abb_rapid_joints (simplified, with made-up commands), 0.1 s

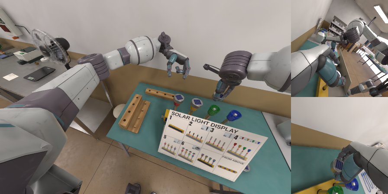R joints 130 46 -123 118 63 -87 109, 662 -243 274, -7 -10 -99, 79 -61 0, 48, tips 22 24 153, 34 95 155, 9 90 154. L joints 92 28 -74 69 145 -96 -15, 639 20 368, -90 -10 -43, -12 99 0, 36, tips 21 -19 153, 21 -97 155, 8 -54 93. Torso joints 520. Base. Camera 159 28 691, 62 23 -75, 35 -94 0
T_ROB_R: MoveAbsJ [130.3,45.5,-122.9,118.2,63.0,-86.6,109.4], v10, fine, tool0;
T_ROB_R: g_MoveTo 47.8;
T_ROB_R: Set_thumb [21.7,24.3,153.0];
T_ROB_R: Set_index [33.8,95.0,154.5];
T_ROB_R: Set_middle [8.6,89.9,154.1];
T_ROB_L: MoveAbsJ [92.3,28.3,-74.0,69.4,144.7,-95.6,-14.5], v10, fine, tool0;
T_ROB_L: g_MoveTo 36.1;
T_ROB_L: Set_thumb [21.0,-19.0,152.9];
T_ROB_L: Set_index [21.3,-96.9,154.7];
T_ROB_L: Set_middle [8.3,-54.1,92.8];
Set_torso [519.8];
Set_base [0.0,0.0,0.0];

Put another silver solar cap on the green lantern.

T_ROB_R: MoveAbsJ [134.7,50.4,-122.4,124.6,62.0,-82.1,98.0], v300, fine, tool0;
T_ROB_R: g_MoveTo 32.9;
T_ROB_R: Set_thumb [23.8,55.2,145.0];
T_ROB_R: Set_index [31.8,77.7,151.3];
T_ROB_R: Set_middle [8.3,76.5,150.0];
T_ROB_L: MoveAbsJ [91.9,23.4,-75.4,65.5,143.6,-93.7,-15.7], v300, fine, tool0;
T_ROB_L: g_MoveTo 36.3;
T_ROB_L: Set_thumb [21.1,-18.8,152.9];
T_ROB_L: Set_index [21.3,-97.0,154.8];
T_ROB_L: Set_middle [8.1,-54.0,92.5];
Set_torso [520.7];
Set_base [0.1,-0.2,0.0];
